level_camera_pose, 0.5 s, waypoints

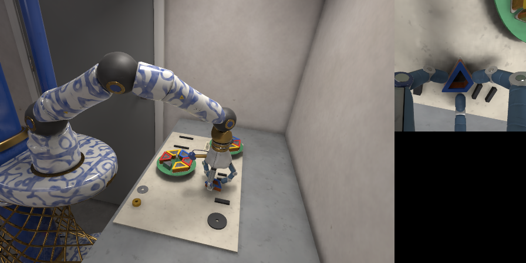R 105 536 626, 0 100 0, 42 0 91, 42, tips 0 -29 133, 25 14 132, -25 15 133. Base. Camera 561, 4 47 88, 100 -8 0
R526634406500600500542500591042t500500500i500500500m500500500 B500500500

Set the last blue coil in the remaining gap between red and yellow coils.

R526634406500600500542500591028t500507500i495498500m504497500
